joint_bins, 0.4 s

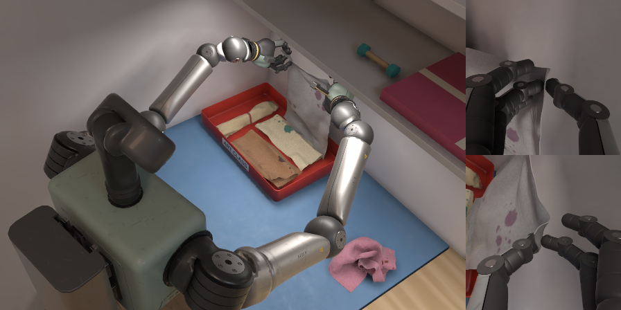R joints 62 8 -30 62 -44 -26 73, 843 37 313, 69 62 -36, 55 -14 82, 0, tips 0 -12 146, 23 30 147, 0 5 143, -23 30 147. L joints 55 18 -8 66 -40 -46 -143, 888 258 302, 87 -18 -45, 44 -9 89, 0, tips 0 11 145, 23 -19 146, 0 -6 144, -23 -19 147. Torso joints 730. Base. Camera -284 -606 1349, 50 47 -73, 69 -73 1

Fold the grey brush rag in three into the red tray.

118 129 130 143 122 117 140 0 128 128 128 128 128 128 128 128 128 128 128 128 121 128 128 142 121 106 142 0 128 128 128 128 128 128 128 128 128 128 128 128 128 128 128 128
